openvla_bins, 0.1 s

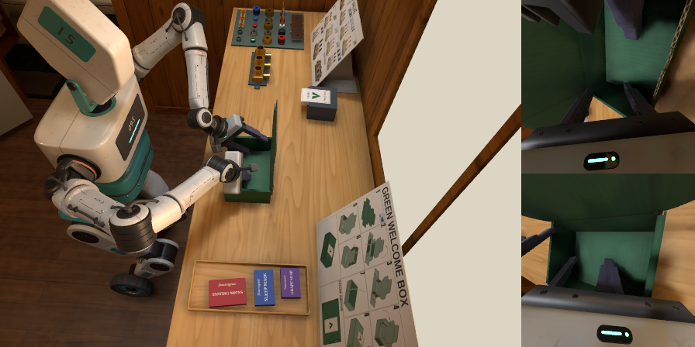R -47 12 1233, 27 10 96, -5 100 -9, 0. L -19 -102 1271, 65 25 72, -73 48 49, 75. Base. Camera 1029, 2 -58 -81

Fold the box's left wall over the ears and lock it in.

128 128 128 128 128 128 1 128 128 128 128 128 128 149 128 128 128
